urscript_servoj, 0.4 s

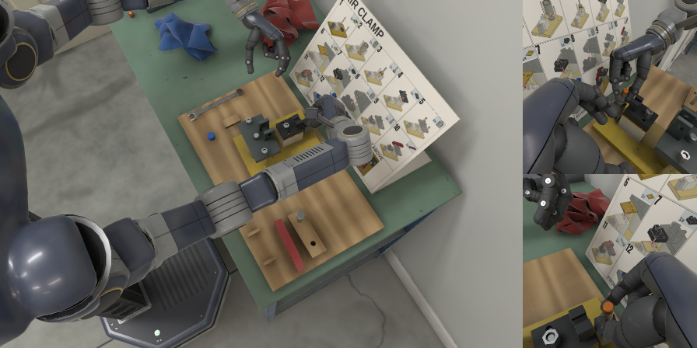R joints -11 53 20 32 34 -75 -40, 613 10 92, -34 44 -83, 75 66 4, 0, tips 15 35 124, 16 56 125, 7 45 64, -11 43 57, -22 42 52. L joints 38 62 -74 43 120 -75 -29, 565 149 159, -46 -62 -64, -80 60 0, 53, tips 15 -13 125, 24 -81 126, 7 -81 126, -10 -40 66, -21 -39 59. Torso joints 696. Base. Camera 267 -411 1049, 16 33 -93, 88 -48 -2
servoj([-0.1894, 0.9193, 0.3497, 0.5604, 0.6012, -1.3041, -0.6999]) # right
rq_move(254) # right
set_thumb([0.015, 0.035, 0.124]) # right
set_index([0.016, 0.056, 0.125]) # right
set_middle([0.007, 0.045, 0.064]) # right
set_ring([-0.011, 0.043, 0.057]) # right
set_little([-0.022, 0.042, 0.052]) # right
servoj([0.6652, 1.0885, -1.2892, 0.7535, 2.1021, -1.3103, -0.5129]) # left
rq_move(115) # left
set_thumb([0.015, -0.013, 0.125]) # left
set_index([0.024, -0.081, 0.126]) # left
set_middle([0.007, -0.081, 0.126]) # left
set_ring([-0.010, -0.040, 0.066]) # left
set_little([-0.021, -0.039, 0.059]) # left
set_torso([0.696])
set_base([0.000, 0.000, 0.0000])

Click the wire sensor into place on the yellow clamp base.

servoj([-0.1840, 0.9273, 0.3472, 0.5101, 0.5982, -1.2730, -0.7211]) # right
rq_move(255) # right
set_thumb([0.017, 0.050, 0.119]) # right
set_index([0.018, 0.042, 0.120]) # right
set_middle([0.006, 0.045, 0.063]) # right
set_ring([-0.011, 0.043, 0.056]) # right
servoj([0.6632, 1.0889, -1.2886, 0.7501, 2.1027, -1.3111, -0.5141]) # left
rq_move(113) # left
set_base([0.000, 0.000, -0.0002])
